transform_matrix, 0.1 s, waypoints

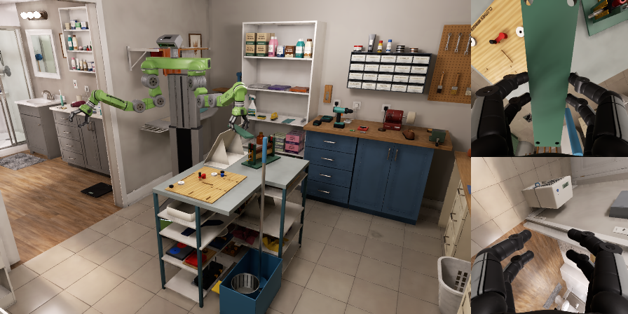R 547 -553 333, 56 -43 -70, 56 -43 71, 53, tips 19 -34 146, 18 35 146, -18 35 146, -18 -34 146. L 462 628 356, 0 -1 -100, -62 79 0, 53, tips 19 33 146, 18 -36 146, -18 -36 146, -18 33 146. Base. Camera 2355 1092 896, -91 -23 -35, -25 97 1
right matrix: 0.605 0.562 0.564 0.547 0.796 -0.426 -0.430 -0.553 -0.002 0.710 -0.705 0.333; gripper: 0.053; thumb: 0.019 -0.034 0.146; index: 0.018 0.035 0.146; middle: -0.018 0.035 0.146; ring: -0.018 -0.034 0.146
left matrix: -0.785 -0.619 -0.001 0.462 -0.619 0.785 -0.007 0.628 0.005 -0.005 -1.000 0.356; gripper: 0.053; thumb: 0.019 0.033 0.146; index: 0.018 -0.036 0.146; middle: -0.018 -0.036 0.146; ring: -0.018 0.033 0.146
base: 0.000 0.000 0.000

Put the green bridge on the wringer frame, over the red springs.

right matrix: 0.606 0.559 0.566 0.547 0.796 -0.427 -0.430 -0.553 0.001 0.711 -0.703 0.333
left matrix: -0.411 -0.911 0.005 0.420 -0.911 0.411 0.000 0.713 -0.002 -0.004 -1.000 0.383; gripper: 0.038; thumb: 0.019 0.003 0.135; index: 0.018 0.007 0.130; middle: -0.018 0.007 0.129; ring: -0.018 -0.008 0.129
